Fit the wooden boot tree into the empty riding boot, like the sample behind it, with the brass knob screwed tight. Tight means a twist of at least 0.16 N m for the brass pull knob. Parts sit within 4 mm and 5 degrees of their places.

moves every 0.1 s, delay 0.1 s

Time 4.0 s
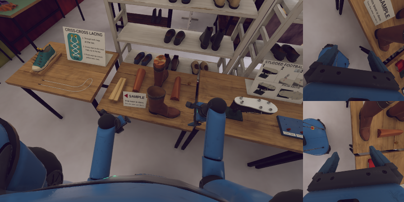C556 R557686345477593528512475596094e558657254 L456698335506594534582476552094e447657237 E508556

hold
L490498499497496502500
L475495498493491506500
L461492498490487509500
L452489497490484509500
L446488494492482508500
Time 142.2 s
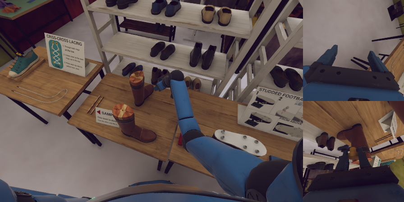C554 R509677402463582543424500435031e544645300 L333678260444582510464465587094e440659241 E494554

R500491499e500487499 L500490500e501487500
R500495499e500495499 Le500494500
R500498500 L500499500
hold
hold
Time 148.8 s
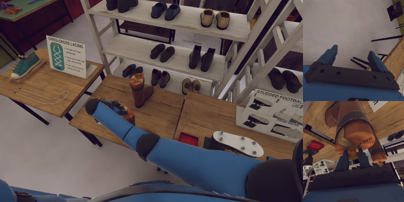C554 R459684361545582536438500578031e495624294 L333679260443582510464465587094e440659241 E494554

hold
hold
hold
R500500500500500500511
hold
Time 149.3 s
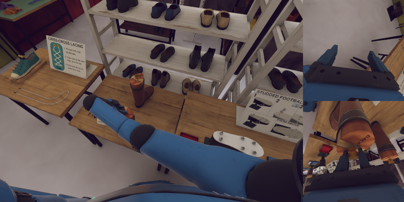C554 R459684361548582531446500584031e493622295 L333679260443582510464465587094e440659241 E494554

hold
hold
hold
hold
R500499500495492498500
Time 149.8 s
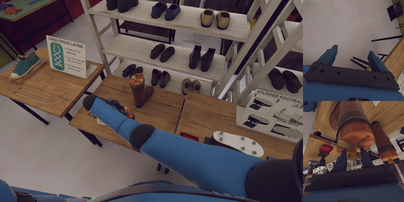C554 R459684361548582531444501583042e494622295 L333679260443582510464465587094e440659241 E494554

R500498500485477495500
R500497500479467493500
R499497500478464492500
R500497499479463492500
R500497499479462493500
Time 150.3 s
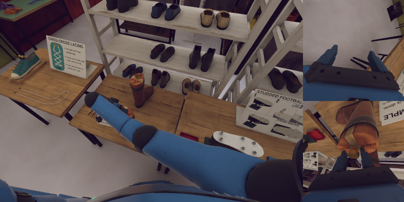C554 R459682361542587528412531535042e497625295 L333679260443582510464465587094e440659241 E494554

R500497499479462493500
R500497500481461493500
R499498500481461494500
R500498499481461495500
R500498500483460495500
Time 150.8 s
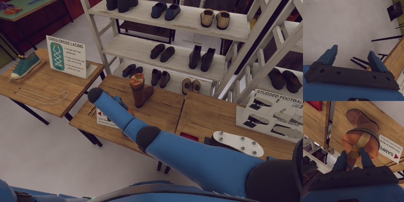C554 R459681361532592521425539447042e500627296 L333679260443582510464465587094e440659241 E494554

R500499500484459495500
R500499499484459496500
R500499499485459497500
R499500499486459497500
R499500500486459497500
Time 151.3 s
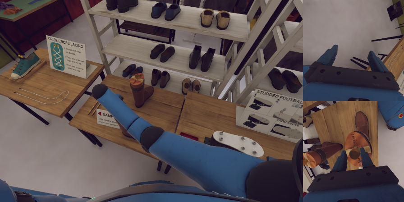C554 R458681361525595517483522404042e502629297 L333679260443582510464465587094e440659241 E494554

R500500500487458498500
R500500500488458499500
R499501499489458499500
R499501499489458499500
R500502499490457500500
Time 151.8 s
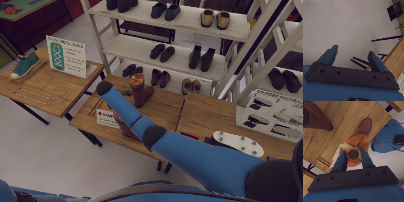C554 R458681360516598511559499419042e505630298 L333679260443582510464465587094e440659241 E494554

R500502500491457501500
R500502500492457501500
R499502500493457501500
R499503499494457502500
R500503499494457503500
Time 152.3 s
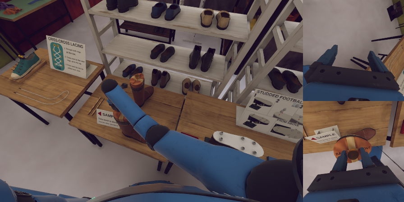C554 R457683360507600505599494489042e508631299 L333679260443582510464465587094e440659241 E494554

R500502499495456503500
R500502500496456504500
R500502500497467503500
R500501500498485501500
R500500500499496500500
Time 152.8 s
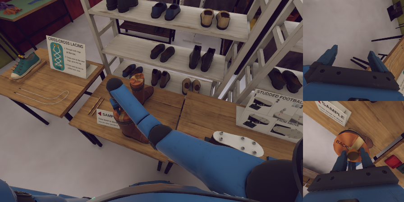C554 R457684360500600500586500551042e509632300 L333679260443582510464465587094e440659241 E494554

hold
hold
R500500499501500500492
hold
hold
R500500500500500500492
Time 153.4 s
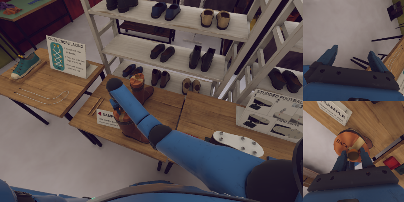C554 R457684360500600501586499552034e510632300 L333679260443582510464465587094e440659241 E494554

hold
R500500500500500500492
hold
R500500500500500500492
R500500500499513501500
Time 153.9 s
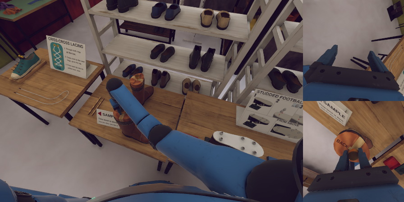C554 R457684360500600501587499549031e510632300 L333679260443582510464465587094e440659241 E494554

R500500500500535501500
R500500500500550501500
R500500500500554501500
R500500500500555501500
R500500501500555501500
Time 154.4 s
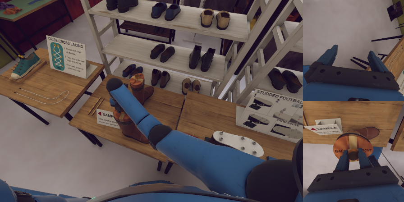C554 R457684360500600501594500467031e510632300 L333679260443582510464465587094e440659241 E494554

R500500501500555501500
R500500500500555501500
R500500500500555501500
R501500500500555500500
R501500500500555500500
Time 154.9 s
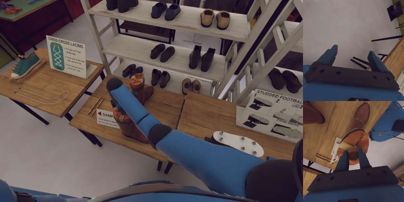C554 R457684360500600500518500402031e510632300 L333679260443582510464465587094e440659241 E494554

R501500500501555500500
R501500500501554500500
R501500500500555500500
R501500500500555500500
R501500499500555500500
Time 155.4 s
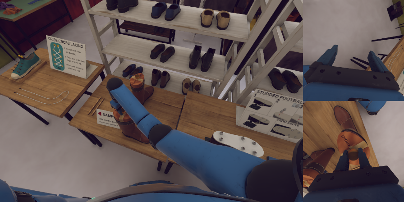C554 R457684360500600500424500435031e510632300 L333679260443582510464465587094e440659241 E494554

R501500499500555500500
R501500499500555500500
R500500499500555500500
R500500499500555500500
R500500499500554500500
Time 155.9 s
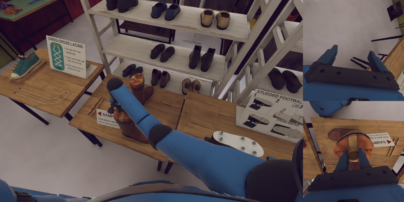C554 R457684360499600501406499534031e510632300 L333679260443582510464465587094e440659241 E494554

R500500500500554500500
R500500500500555500500
R500500499500555500500
R500500499500555500500
R500500500500555500500
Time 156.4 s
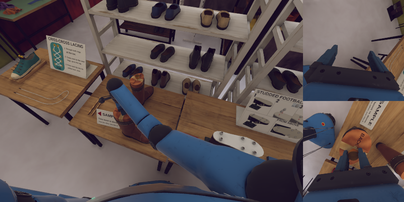C554 R457684360500600501483499598031e510632300 L333679260443582510464465587094e440659241 E494554

R500500500500555501500
R500500500500555501500
R500500500500542500500
R500500500500520500500
hold
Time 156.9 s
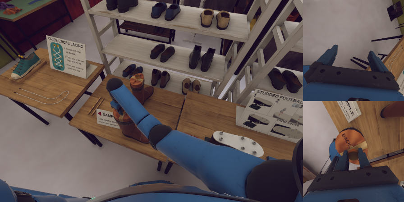C554 R457684360500600501559500581031e510632300 L333679260443582510464465587094e440659241 E494554

hold
R500500500500500500511
hold
hold
hold
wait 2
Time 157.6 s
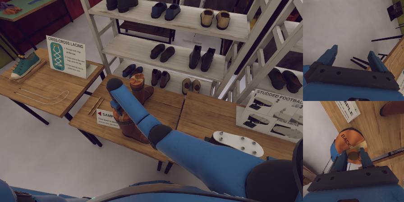C554 R457684360500600500559500580042e510632300 L333679260443582510464465587094e440659241 E494554

R500499500500496500500
R500499500500477500500
R500499500500456500500
R500500500500447500500
R500500500500445500500
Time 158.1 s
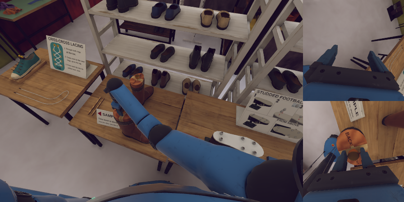C554 R457684360500600500518500598042e510632300 L333679260443582510464465587094e440659241 E494554

R500500500500445500500
R500500500500445500500
R500499500500445500500
R500499499500446500500
R500500499500445500500
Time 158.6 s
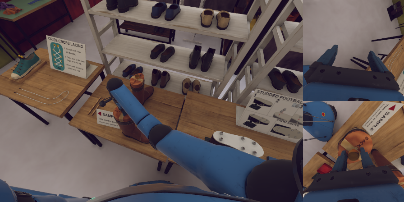C554 R457684360500600500424499564042e510632300 L333679260443582510464465587094e440659241 E494554

R501500500500445499500
R501500500500445499500
R500500500500445500500
R500500500500446500500
R500499500500446500500
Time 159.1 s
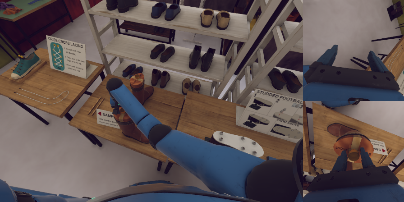C554 R457684360500600500406500466042e510632300 L333679260443582510464465587094e440659241 E494554

R500499500500445500500
R500500500500445500500
R500500500500445500500
R500499500500445500500
R500499500501445500500
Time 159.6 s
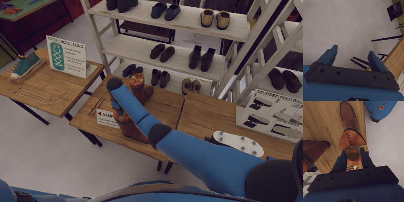C554 R457684360500600500483500401042e510632300 L333679260443582510464465587094e440659241 E494554

R500500499501445500500
R500500499500446499500
R500500500500446499500
R500500500500445500500
R501500500500445500500
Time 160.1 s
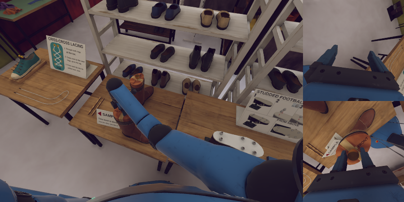C554 R457684360500600500583500445042e510632300 L333679260443582510464465587094e440659241 E494554

R501499500500445500500
R500500500500446500500
R500500500500445500500
R500499500500449500500
R500499500500469500500
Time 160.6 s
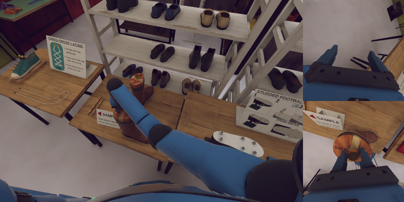C554 R457684360500600500594500535042e510632300 L333679260443582510464465587094e440659241 E494554

R500500500500489500500
hold
hold
R500500499500501500492
hold
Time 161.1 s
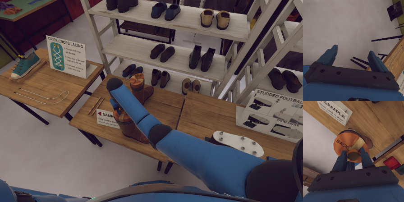C554 R457684360500600500586500551042e510632300 L333679260443582510464465587094e440659241 E494554

hold
R500499500
R500499500500500500492
hold
R500500500500500500492
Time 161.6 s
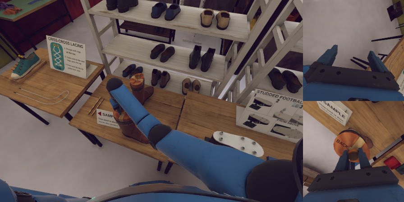C554 R457684360500600500586500551031e510632300 L333679260443582510464465587094e440659241 E494554

hold
R500500500500504500492
R500500500500523500500
R500500500500544500500
R501500500500553500500
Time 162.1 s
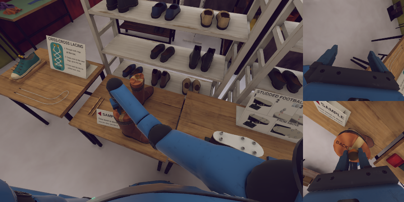C554 R457684360500600500596500529031e509632300 L333679260443582510464465587094e440659241 E494554

R501500500500554500500
R500500500500555500500
R500500500500555500500
R500500500500555500500
R501500500500555500500
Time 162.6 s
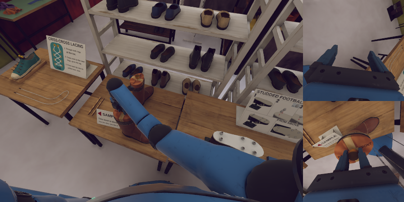C554 R457684360500600500565500424031e510632300 L333679260443582510464465587094e440659241 E494554

R501500500500555500500
R501500500500555500500
R501500500500555500500
R501500500500555500500
R501500499500555500500
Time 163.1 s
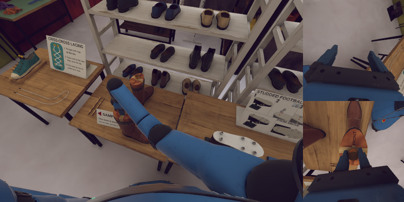C554 R457684360500600500466500406031e510632300 L333679260443582510464465587094e440659241 E494554

R500500499500555500500
R500500499500554500500
R500500500500554500500
R501500500500555500500
R501500500500555500500
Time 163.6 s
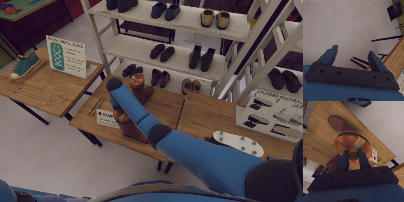C554 R457684360500600500404500472031e510632300 L333679260443582510464465587094e440659241 E494554

R500500500500555500500
R500500499500555500500
R500500499500555500500
R500500500500555500500
R500500500500555500500
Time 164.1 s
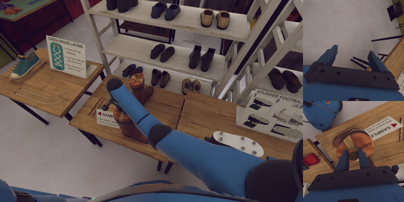C554 R457684360500600500436500576031e509632300 L333679260443582510464465587094e440659241 E494554

R500500500500555500500
R500500499500555500500
R500500499500555500500
R500500500500555500500
R500500500500551500500
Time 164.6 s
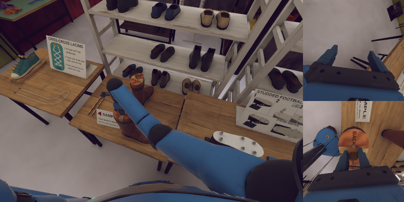C554 R457684360500600500525500597031e509632300 L333679260443582510464465587094e440659241 E494554

R500500500500531500500
R500500500500511500500
hold
hold
R500500500500499500511
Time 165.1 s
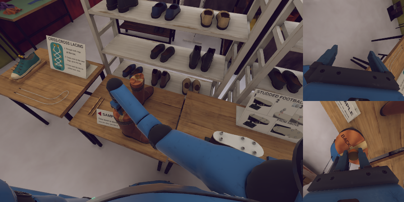C554 R457684360500600500560500580031e509632300 L333679260443582510464465587094e440659241 E494554

hold
hold
hold
hold
hold
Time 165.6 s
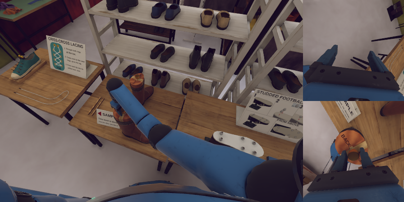C554 R457685360500600500559500581042e509632300 L333679260443582510464465587094e440659241 E494554

R500499500501497500500
R500499500500477500500
R500500499500456500500
R501500500500447500500
R501500500500445500500
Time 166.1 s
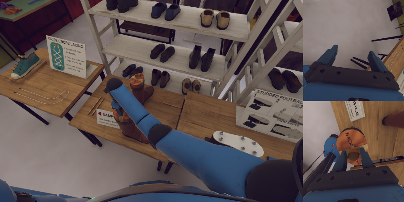C554 R457685360500600500518500598042e510632300 L333679260443582510464465587094e440659241 E494554

R500499500500445500500
R500500500500445500500
R500500500500446500500
R500499500500446500500
R500499499500445500500
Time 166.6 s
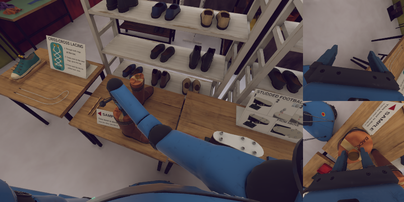C554 R457684360500600500417499556042e510632300 L333679260443582510464465587094e440659241 E494554

R500500499500445500500
R500500500500445499500
R500500500500445499500
R500500500500445500500
R500500500500446500500
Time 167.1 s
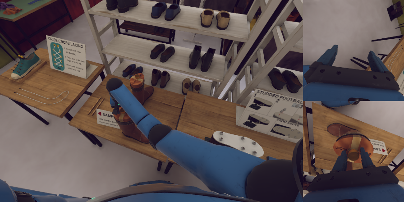C554 R457685360500600500406500465042e510632300 L333679260443582510464465587094e440659241 E494554

R501499500500445500500
R501499500500445500500
R500500500500446500500
R500500500500446500500
R500500500500445500500
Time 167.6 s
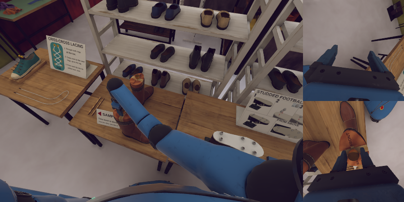C554 R457684360500600500493500400042e510632300 L333679260443582510464465587094e440659241 E494554

R500500500501445500500
R500499499501445500500
R500499499500445499500
R500500500500445499500
R500500500500446500500
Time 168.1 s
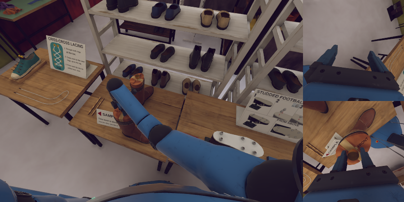C554 R457684360500600500577500437042e509632300 L333679260443582510464465587094e440659241 E494554

R500500500500446500500
R500500500500445500500
R500500500500445500500
R501499500500449500500
R501499500500469500500
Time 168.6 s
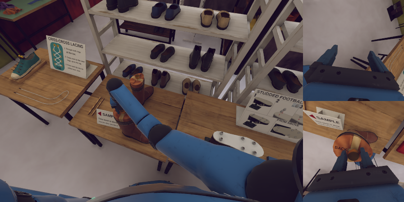C554 R457684360500600500590500543042e510632300 L333679260443582510464465587094e440659241 E494554

R500500500500489500500
hold
hold
R500499499500501500492
hold
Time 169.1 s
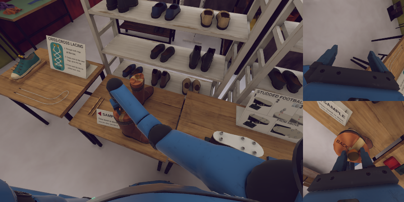C554 R457684360500600500586500552042e510632300 L333679260443582510464465587094e440659241 E494554

hold
hold
R500500500500500500492
hold
R500500500500500500492
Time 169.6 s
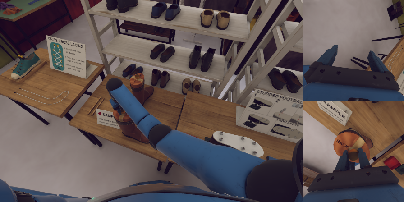C554 R457684360500600500586500551031e509632300 L333679260443582510464465587094e440659241 E494554

hold
R500500500500504500492
R500500500500523500500
R500500500500544500500
R500500500500553500500
R500500500500555500500
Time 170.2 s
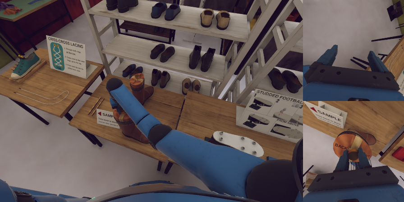C554 R457684360500600500600500508031e509632300 L333679260443582510464465587094e440659241 E494554

R501500500500555500500
R501500500500554500500
R501500500500554500500
R500500500500555500500
R500500500500555500500
